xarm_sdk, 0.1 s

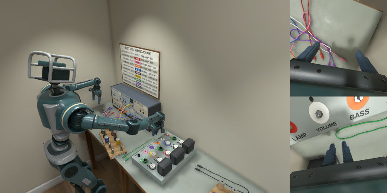R 585 -313 867, 2 27 -96, -100 9 0, 19. L 460 394 958, -21 -1 -98, -2 100 0, 98. Base. Camera -243 -1115 1779, 60 66 -44, 73 -68 -2
right.set_servo_cartesian([584.6, -312.7, 867.0, 179.8, 15.8, -95.3])
right.set_gripper_position(143)
left.set_servo_cartesian([460.2, 394.0, 957.9, -179.9, -11.9, -178.9])
left.set_gripper_position(759)
base.move(0.0, 0.0, 0.0)

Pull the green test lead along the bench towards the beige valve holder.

right.set_servo_cartesian([585.2, -312.8, 865.2, 180.0, 15.9, -96.3])
left.set_servo_cartesian([460.4, 393.7, 958.2, -179.9, -11.9, -178.9])
base.move(0.2, 0.0, 0.0)
